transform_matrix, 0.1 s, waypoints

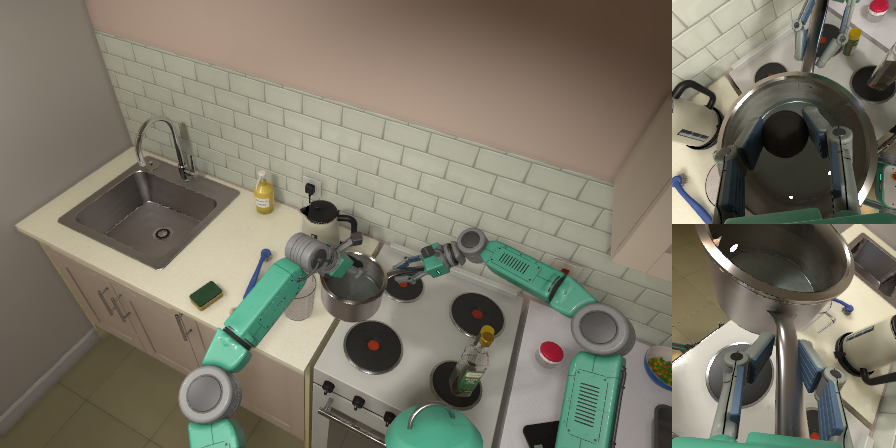R 640 -198 336, 23 78 -58, 97 -19 13, 21. L 645 -73 399, 26 -67 -70, -93 -36 -1, 37. Base. Camera -20 208 1265, 67 -22 -71, -26 -96 5
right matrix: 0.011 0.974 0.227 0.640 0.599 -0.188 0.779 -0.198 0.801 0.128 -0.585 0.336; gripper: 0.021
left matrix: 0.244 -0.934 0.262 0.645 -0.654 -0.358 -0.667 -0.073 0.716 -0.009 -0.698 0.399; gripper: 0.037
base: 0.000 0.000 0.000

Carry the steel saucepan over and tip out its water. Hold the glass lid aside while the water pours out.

right matrix: 0.004 0.974 0.228 0.639 0.560 -0.191 0.806 -0.196 0.829 0.124 -0.546 0.340; gripper: 0.000
left matrix: 0.246 -0.934 0.260 0.645 -0.647 -0.358 -0.673 -0.069 0.722 -0.002 -0.692 0.400; gripper: 0.001
base: 0.013 0.024 -0.012
